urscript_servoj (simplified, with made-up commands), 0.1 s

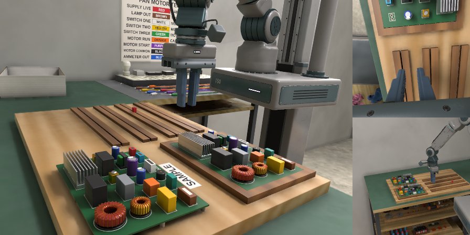R joints -16 39 21 104 -21 41 -49, 491 267 93, 0 -1 -100, 99 13 0, 18. Torso joints 538. Camera 784 785 216, -45 -86 -26, -89 45 6
servoj([-0.2756, 0.6884, 0.3732, 1.8160, -0.3681, 0.7132, -0.8468])
rq_move(213)
set_torso([0.538])

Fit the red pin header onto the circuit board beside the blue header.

servoj([-0.1636, 0.6746, 0.3738, 1.8449, -0.3737, 0.6992, -0.9475])
